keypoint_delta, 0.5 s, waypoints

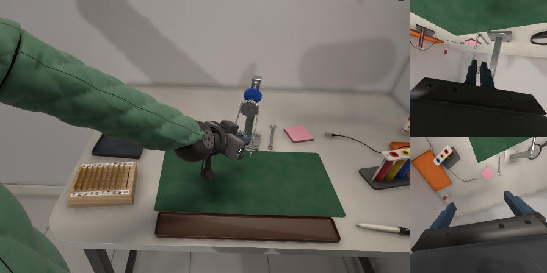R 405 138 722, 0 100 0, -98 0 18, 110. L 116 467 564, 62 47 62, -71 0 71, 10. Camera 599, 2 63 77, 100 -3 0

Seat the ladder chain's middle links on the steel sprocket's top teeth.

R499501501 L484538516503500497497500503
